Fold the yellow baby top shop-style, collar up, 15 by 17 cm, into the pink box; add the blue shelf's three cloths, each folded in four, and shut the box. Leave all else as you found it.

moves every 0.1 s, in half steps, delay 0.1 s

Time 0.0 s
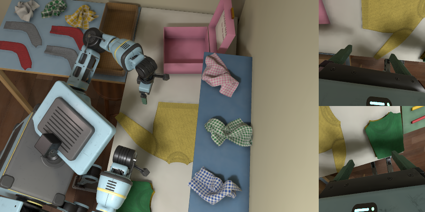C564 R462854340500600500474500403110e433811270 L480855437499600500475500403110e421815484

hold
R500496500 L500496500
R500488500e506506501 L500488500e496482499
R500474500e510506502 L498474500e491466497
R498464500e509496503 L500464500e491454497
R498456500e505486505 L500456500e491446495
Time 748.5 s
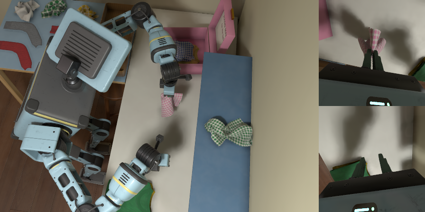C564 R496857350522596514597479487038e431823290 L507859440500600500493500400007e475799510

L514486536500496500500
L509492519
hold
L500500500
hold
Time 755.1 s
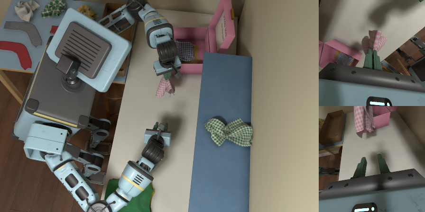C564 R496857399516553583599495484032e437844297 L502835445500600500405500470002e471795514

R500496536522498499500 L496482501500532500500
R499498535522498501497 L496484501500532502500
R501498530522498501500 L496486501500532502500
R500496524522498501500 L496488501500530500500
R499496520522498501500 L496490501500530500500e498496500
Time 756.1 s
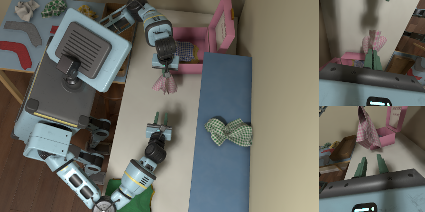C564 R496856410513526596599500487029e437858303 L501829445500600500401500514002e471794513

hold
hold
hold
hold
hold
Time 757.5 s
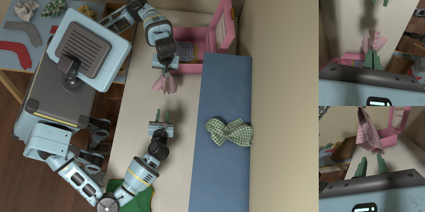C564 R498856414509524597600500491029e441859307 L501829445500600500401500513002e471794513

R524498549504492499500
R521498547504492499500
R521498541506492499500
R517496534506492499500
R512500526504494499500
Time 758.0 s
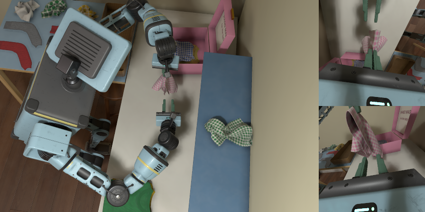C564 R505855427501519598600500499026e450861321 L501829445500600500401500513002e471794513

R506500515502496500500
hold
hold
hold
R503502508
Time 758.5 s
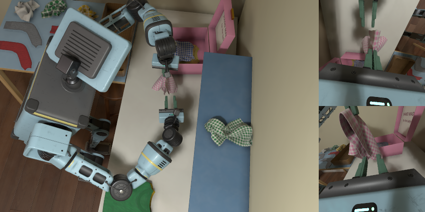C564 R506855431498517598600500502026e452862326 L501829445500600500401500513002e471794513

R507506517e508496511
R506506523
R502506524
R499504522
R499504518
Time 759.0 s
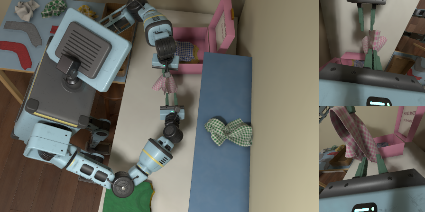C564 R507856436498517598600500502026e454862330 L501829445500600500401500513002e471794513

R498504516
R498504512500500500492
R497502507
R494500503500500500491
R494500501
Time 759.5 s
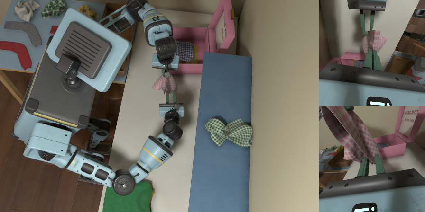C564 R506857439498517598600500502012e454863332 L501829445500600500401500513002e471794513

R494500501500500500495
R496500501
R496500501
hold
hold
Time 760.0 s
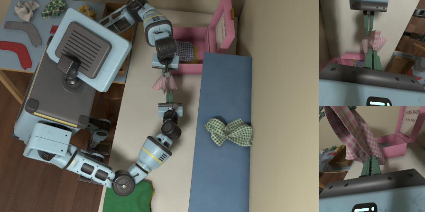C564 R505857439498517598600500502004e454863331 L501829445500600500401500513002e471794513

R500500500500500500495
hold
hold
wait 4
R497496490490504502500 L497500496494500501500
R495492483480510503500 L497502494490498502500
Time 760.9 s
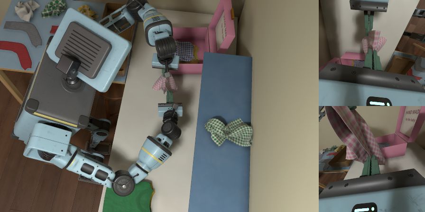C564 R505857438499520598600501501001e454861330 L501829445500600498401500513002e471794514

R492488477476512504500e507436456 L497504492488498502500
R492486473474510504500 L497504490486498500500
R491484469474510504500 L497504490486496500500
R489482469474510504500 L497504490486496502500
R489480465474510504500 L497504490488498502500
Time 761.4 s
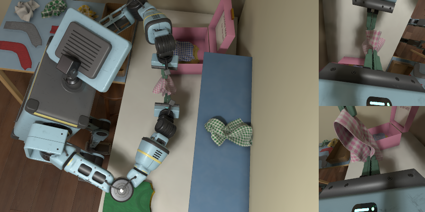C564 R503853432507540592600503491001e455848321 L500830443499599488401501510002e471797517

R488478463476510504500 L496504488488498502500
R488478463476510504500 L494504487486498502500
R488478463474510504500 L494506489486498502500
R486476464474510504500e491434483 L496506488488498500500
R488476461474510504500 L496506486488496500500
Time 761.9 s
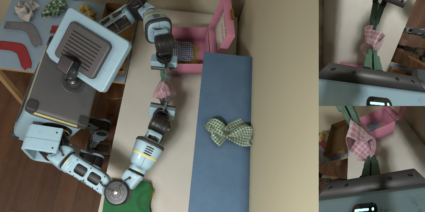C564 R499846421514561578598503480001e454828313 L499832440498597475400500508002e471801521

R488476463476510504500 L494504485486496502500
R489478465476510504500 L494506487486498502500
R489476467476510502500 L494504487488498502500
R491476469476512504500 L494504485488498502500
R491478471477516512500 L493504481486496500500
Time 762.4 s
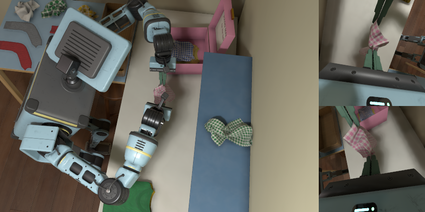C564 R496840411519577561595500470001e451814312 L497833436498593464400500505002e470804523

R490478473480522517500 L493506479486494498500
R490474473485524521500 L490506475486492498500
R490472473485524521500 L487506470484492498500
R490472471485524521500e494456513 L487506466484492500500e499506504
R490472473483524521500e492456513 L486508464486494500500e500502500
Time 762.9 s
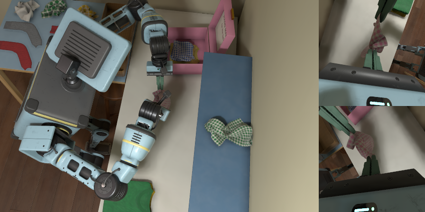C564 R494834405516588546587510452001e451806314 L495834429502588452400501499002e470807525

R488470474483524521500e494462515 L486506462486494498500
R488470474485524521500e494464515 L486506460486492498500
R490470473485524521500 L484506460486492498500
R490472475483524521500 L484508460486494498500
R490472477483524521500 L484506462484494498500
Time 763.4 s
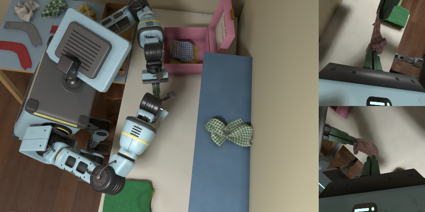C564 R491825397505596528569517430001e449794319 L490836418507580440400502491002e471808524

R490474477485524521500 L486506464484492500500
R491476479485522519500 L487504466486492500500
R491478481485522519500 L487504468486492498500
R491482483485524521500 L490504473486492498500
R492486485483524521500 L491504479486492498500
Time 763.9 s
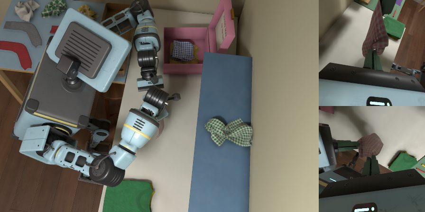C564 R488819391491599514549517414001e449788325 L487837409513571431401501483002e473810522

R492490489483524521500 L494502485486494500500
R495492493485524519500 L497500490488494500508
R497496494490520516500 L497498496492496499500e495498509
R497498496494516513500 L498500500496498499511
R498500498496516511500e502494510 L500498502
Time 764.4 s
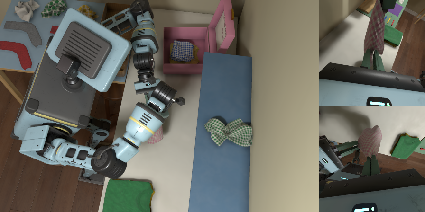C564 R487817389477597506529513405001e451786331 L486837406516564425402500479020e472811523

R500500500495516509500 L498500502500500500510
R500500500498514510500 L499500504
R502500500498514510500 L499502506
R502500498497516509500 L498504512500498500500
R500500498495516509500 L497508519498494500500
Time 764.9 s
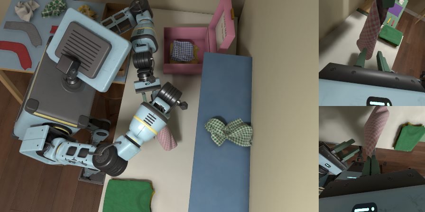C564 R487817389470595507516512402001e451785333 L486837407517564425402500478030e472811524

R500500498495516509500 L496516529496492499500
R500500500495516507500 L496524539496492499503
R500500500495518507500 L493532550496492499500
R500498498493516507500 L492534554496492499500
R500498498493516507500 L492536556496492499500
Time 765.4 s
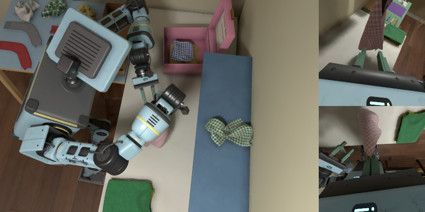C564 R487817388464593508498507400001e452786335 L484844419524561424404500471033e464818537

R500500500495516507500 L492536556496492501500
R500500500495518507500 L492534552496494501500
R500500498495518509500 L493530546498494498503
R500500498495516507500e499494504 L496526537498492498500
R500500498495514507500 L496520529496492499500
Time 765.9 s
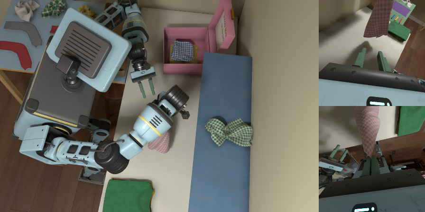C564 R487817388459591509482502402001e452786336 L482853432529558424407500464036e453824549

R500498500497510505500 L498510516
hold
hold
hold
hold
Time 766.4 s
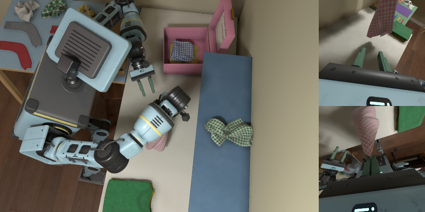C564 R487816388457590510478500402001e452785336 L482854434531557424407500462036e450826551

hold
hold
hold
hold
hold
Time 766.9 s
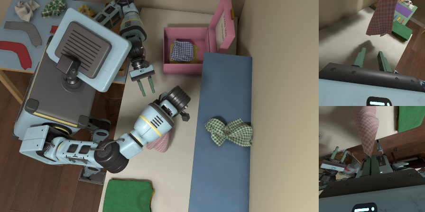C564 R487816388457590510478500402001e452785336 L482854434531557424407500462036e450826551

hold
hold
hold
hold
hold
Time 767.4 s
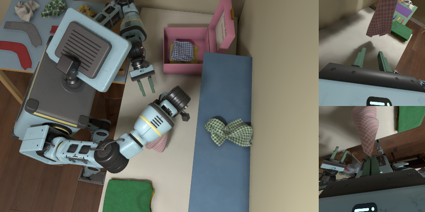C564 R487816388457590510478500402001e452785336 L482854434531557424407500462036e450826551

hold
hold
hold
hold
hold
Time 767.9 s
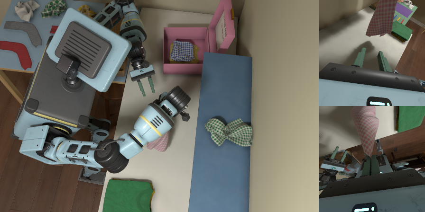C564 R487816388457590510478500402001e452785336 L482854434531557424407500462036e450826551

hold
hold
hold
hold
hold
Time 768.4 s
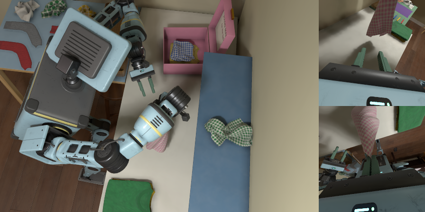C564 R487816388457590510478500402001e452785336 L482854434531557424407500462036e450826551

hold
hold
hold
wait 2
R502500502500506500500 L501500494500498500500
R505500503500514500500 L504502489498494500500
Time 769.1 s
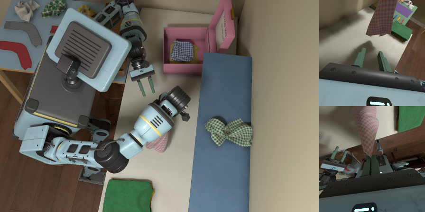C564 R487816388457590510478500402001e452785336 L482854434531557424407500462036e450826551

R508500501500516500500 L506504485498494498500
R510500500500516500500 L505504483498494498500e518496485
R510500502500516500500 L505504481498494500500e522496483
R510500502500516500500 L507502479498494500500
R510500502500516500500 L509504478500494498500
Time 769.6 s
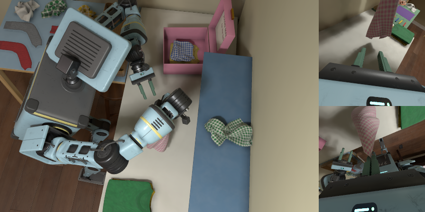C564 R489817389459590516464500407001e452786336 L483855430535556425410500457036e456826547

R513498504500516500500 L509502476500492498500
R515500504500516500500 L506504475498492498500
R513502504500516500500 L508506474498494498500
R512502502500516500500 L508506474498494498500
R514500502500516500500e498494500 L508504474498494498500
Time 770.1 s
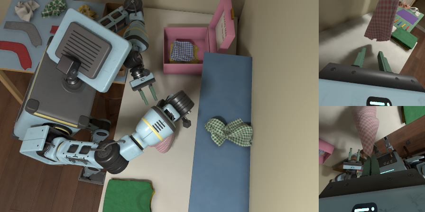C564 R492816390461590521452500412001e452786336 L485856424541555427412500452036e462828541

R514500502500516500500 L508504474498494500500
R513500504500516498500 L508504474498494500500
R515502504500516500500 L506506475498494498500
R514498502500514500500 L506504475498494498500
R512500502500514500500 L507504477498494498500
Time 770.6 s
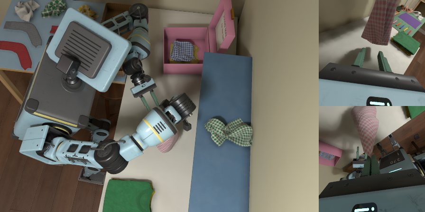C564 R497816390465590527438500421001e452786336 L488858416546553428415500447036e469832531

R510500502500516500500 L507504479498494498500
R510500502500516500500 L507502479498494498500
R510500502500516500500 L507502481498494498500
R510500502500516500500e501508494 L506504485498494500500
R510500502502516500500e503510491 L504504485498494500500
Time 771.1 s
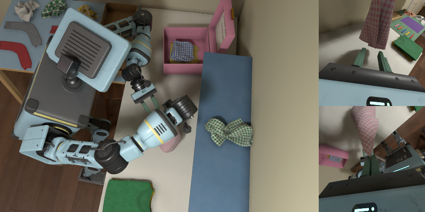C564 R500816391469590531428500431001e453786335 L490859411550551430419500442036e473835524

R508500501500516500500e498506490 L504502487500494498500
R506498501500516500500 L505500491500494498500
L501500496
hold
hold
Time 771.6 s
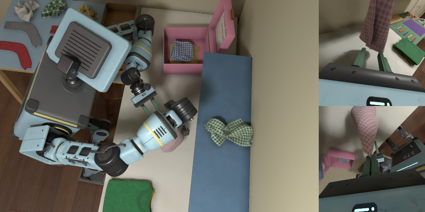C564 R501816391473590535420500439001e452787334 L490859408553550432421500438036e475836521

hold
hold
hold
hold
hold
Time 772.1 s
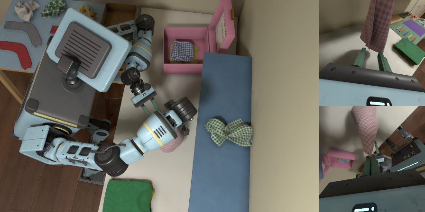C564 R501816391473590535420500439001e452787334 L490859408553550432421500438036e475836521

hold
hold
hold
hold
hold
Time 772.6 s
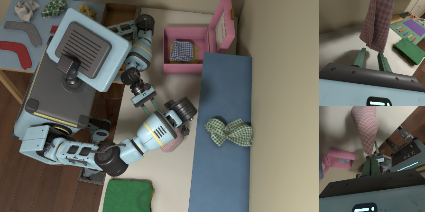C564 R501816391473590535421500439001e452787334 L490859408553550432421500438036e475836521

hold
hold
hold
L507506493
L512512488e504502489
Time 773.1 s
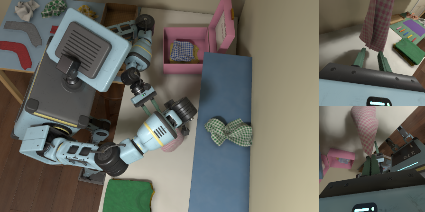C564 R501816391473590535421500439001e452787334 L490859408553550432421500438036e475836521

L517518481e507504483
L519518479
L519520479
L519518481500500500497
L515516481
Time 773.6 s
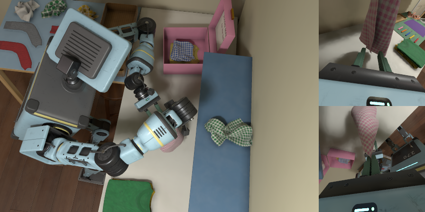C564 R501816391473590535421500439001e452787334 L495864403553550432421500438036e477839516

L512512486
L507508493
hold
hold
L500500500500498500493
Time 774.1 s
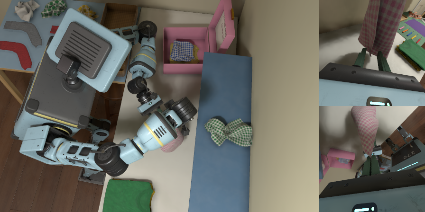C564 R501816391473590535421500439001e452787334 L498866401553550432421500438033e477840514

hold
hold
hold
L502498502500500500493
hold
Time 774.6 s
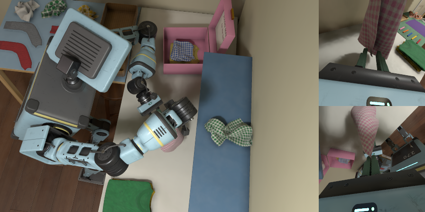C564 R501816391473590535421500439001e452787334 L498866401554550432422500438026e478840514

L502500500
hold
L500502500500502500493
hold
hold
